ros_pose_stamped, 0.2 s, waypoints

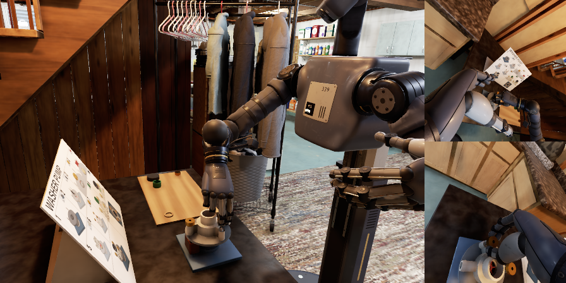R 477 146 895, 0 0 -100, 20 98 0, 17, tips 16 28 124, 23 60 125, 6 60 125, -10 43 56, -22 42 51. L 353 407 1144, 22 -97 -11, -87 -25 41, 96, tips 15 12 123, 21 -106 124, 4 -106 125, -13 -107 122, -28 -104 102. Base. Camera 696 717 1281, -29 -91 -29, -95 30 3
right_pose: {position: {x: 0.4770, y: 0.1465, z: 0.8955}, orientation: {x: -0.102, y: -0.995, z: 0.000, w: 0.000}}
right_gripper: {position: 0.0167}
right_thumb: {thumb_x: 0.0157, thumb_y: 0.0281, thumb_z: 0.1243}
right_index: {index_x: 0.0234, index_y: 0.0596, index_z: 0.1250}
right_middle: {middle_x: 0.0064, middle_y: 0.0601, middle_z: 0.1249}
right_ring: {ring_x: -0.0101, ring_y: 0.0429, ring_z: 0.0557}
right_little: {little_x: -0.0219, little_y: 0.0417, little_z: 0.0506}
left_pose: {position: {x: 0.3528, y: 0.4073, z: 1.1438}, orientation: {x: 0.670, y: -0.329, z: 0.420, w: 0.516}}
left_gripper: {position: 0.0960}
left_thumb: {thumb_x: 0.0151, thumb_y: 0.0120, thumb_z: 0.1231}
left_index: {index_x: 0.0211, index_y: -0.1057, index_z: 0.1242}
left_middle: {middle_x: 0.0040, middle_y: -0.1062, middle_z: 0.1253}
left_ring: {ring_x: -0.0126, ring_y: -0.1069, ring_z: 0.1215}
left_little: {little_x: -0.0281, little_y: -0.1044, little_z: 0.1022}
base: {forward: 0.0000, left: 0.0000, turn_left: 0.000}

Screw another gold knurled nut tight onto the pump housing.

right_pose: {position: {x: 0.4766, y: 0.1456, z: 0.8892}, orientation: {x: -0.098, y: -0.995, z: 0.001, w: 0.001}}
right_gripper: {position: 0.0022}
right_thumb: {thumb_x: 0.0147, thumb_y: 0.0421, thumb_z: 0.1203}
right_index: {index_x: 0.0225, index_y: 0.0549, index_z: 0.1235}
right_middle: {middle_x: 0.0060, middle_y: 0.0524, middle_z: 0.1214}
right_ring: {ring_x: -0.0106, ring_y: 0.0424, ring_z: 0.0562}
right_little: {little_x: -0.0214, little_y: 0.0413, little_z: 0.0512}
left_pose: {position: {x: 0.3527, y: 0.4074, z: 1.1438}, orientation: {x: 0.669, y: -0.330, z: 0.421, w: 0.516}}
left_thumb: {thumb_x: 0.0150, thumb_y: 0.0120, thumb_z: 0.1231}
